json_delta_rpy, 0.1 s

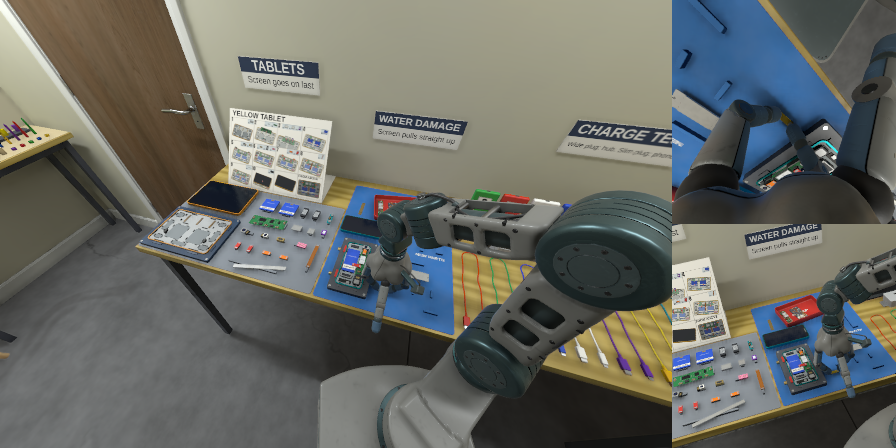R 368 20 18, 0 0 -100, 31 95 0, 17, tips 0 -18 157, 124 0 138, 0 18 157, -124 0 138. Base. Camera 21 161 632, 70 -2 -72, -3 -100 0

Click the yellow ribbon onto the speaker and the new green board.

{"arm": {"grip": 0.07, "thumb": {"thumb_x": 0.0, "thumb_y": 5.1, "thumb_z": 0.0}, "middle": {"middle_x": 0.0, "middle_y": -5.2, "middle_z": 0.0}}}
